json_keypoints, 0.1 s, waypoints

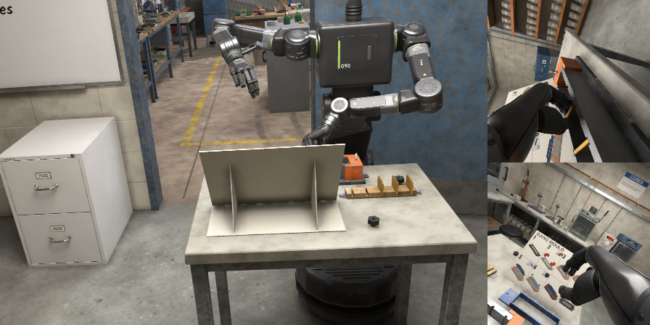R 361 -399 347, 37 26 -89, 89 16 42, 27, tips 14 26 125, 23 68 126, 6 67 125, -10 40 66, -21 39 59. L 342 -198 70, 57 -3 -82, 0 100 -4, 1, tips 15 -39 125, 24 -55 125, 6 -55 126, -10 -43 56, -22 -42 51. Base. Camera 1897 -344 765, -91 -6 -40, -4 100 -7
{"right": {"points": [316.1, -431.1, 453.3, 339.9, -403.2, 336.7, 381.5, -395.8, 356.3], "thumb": [14.5, 25.9, 124.6], "index": [23.1, 67.8, 125.9], "middle": [6.2, 67.1, 125.1], "ring": [-9.7, 40.3, 65.7], "little": [-21.2, 39.4, 59.0]}, "left": {"points": [273.9, -194.1, 168.2, 342.5, -187.2, 69.4, 342.5, -208.1, 70.2], "thumb": [14.6, -39.3, 124.9], "index": [23.9, -55.2, 125.5], "middle": [6.3, -55.4, 125.7], "ring": [-10.1, -43.1, 55.8], "little": [-22.1, -42.2, 50.8]}, "base": [0.0, 0.0, 0.000]}

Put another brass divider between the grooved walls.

{"right": {"points": [316.8, -431.0, 453.5, 340.3, -403.1, 336.8, 382.3, -395.7, 356.6], "thumb": [14.6, 26.0, 124.6], "index": [23.2, 68.2, 125.3], "middle": [5.4, 67.3, 124.6], "ring": [-9.7, 40.2, 64.8], "little": [-21.0, 39.4, 59.1]}, "left": {"points": [275.1, -193.7, 160.8, 342.4, -187.0, 61.1, 342.2, -207.9, 61.8], "thumb": [15.8, -56.8, 118.9], "index": [22.0, -46.7, 122.3], "middle": [5.3, -47.0, 121.8], "ring": [-10.2, -43.4, 55.7], "little": [-21.5, -41.8, 51.1]}, "base": [0.2, 0.4, 0.000]}
